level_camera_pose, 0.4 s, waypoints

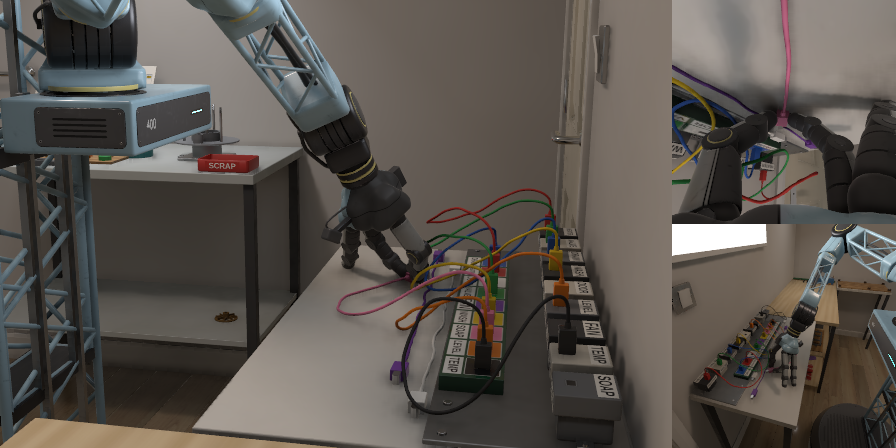R 112 370 1313, 42 86 27, -58 3 82, 13, tips 0 -21 176, 30 118 163, 0 15 177, -30 121 160. Base. Camera 394, 0 22 97, 100 0 0
R528593578542586527442503582013t500500500i500500500m500500500r500500500 B500500500

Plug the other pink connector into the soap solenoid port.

R528588577541588526442503582000t500514495i500491506m500483493r500487509
